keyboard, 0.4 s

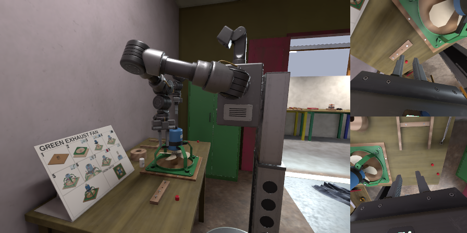R 12 157 1326, 0 100 0, 8 0 100, 36. L -55 257 815, 4 99 -15, 95 1 32, 24. Base. Camera 459, 0 14 99, 100 0 0

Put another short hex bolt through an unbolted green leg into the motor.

L> a1 f87 s26 q17
